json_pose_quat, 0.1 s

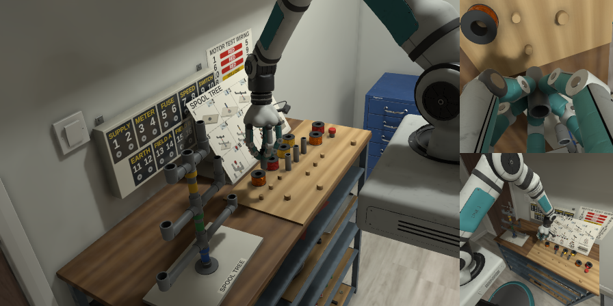R 542 -131 156, -8 21 -97, -29 93 23, 14, tips 0 -15 146, 16 -4 146, 10 13 146, -9 11 146, -13 -5 146. Base. Camera 12 757 767, 51 -70 -50, -84 -54 -10
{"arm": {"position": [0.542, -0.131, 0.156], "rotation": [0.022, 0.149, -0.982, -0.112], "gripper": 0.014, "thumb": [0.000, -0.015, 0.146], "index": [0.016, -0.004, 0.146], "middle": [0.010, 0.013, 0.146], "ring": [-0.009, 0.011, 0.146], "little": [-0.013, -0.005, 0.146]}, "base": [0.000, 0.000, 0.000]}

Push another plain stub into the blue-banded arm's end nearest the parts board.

{"arm": {"position": [0.542, -0.085, 0.176], "rotation": [0.014, 0.098, -0.989, -0.108], "gripper": 0.000, "thumb": [0.000, -0.006, 0.141], "index": [0.001, -0.001, 0.138], "middle": [0.000, 0.001, 0.137], "ring": [0.002, 0.000, 0.138], "little": [0.002, 0.000, 0.137]}}
